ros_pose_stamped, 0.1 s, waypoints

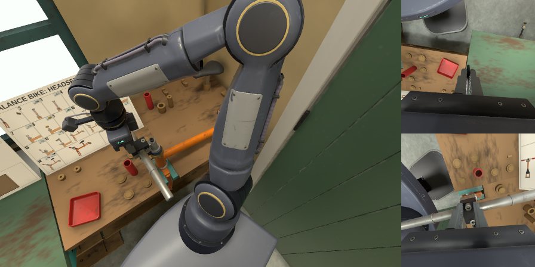R 348 -145 1028, 0 0 -100, 89 -45 0, 20. L 331 210 1081, 0 0 -100, 22 98 0, 5. Base. Camera 15 -55 1512, 34 -43 -83, -78 -62 0
right_pose: {position: {x: 0.3481, y: -0.1451, z: 1.0284}, orientation: {x: 0.851, y: 0.525, z: -0.002, w: 0.001}}
right_gripper: {position: 0.0198}
left_pose: {position: {x: 0.3312, y: 0.2098, z: 1.0805}, orientation: {x: -0.110, y: -0.994, z: 0.000, w: 0.001}}
left_gripper: {position: 0.0055}
base: {forward: 0.0000, left: 0.0000, turn_left: 0.000}

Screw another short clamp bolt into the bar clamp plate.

right_pose: {position: {x: 0.3480, y: -0.1445, z: 1.0284}, orientation: {x: 0.628, y: 0.778, z: -0.002, w: 0.001}}
left_pose: {position: {x: 0.3313, y: 0.2104, z: 1.0805}, orientation: {x: -0.110, y: -0.994, z: 0.000, w: 0.001}}
left_gripper: {position: 0.0003}
base: {forward: -0.0002, left: -0.0001, turn_left: 0.000}
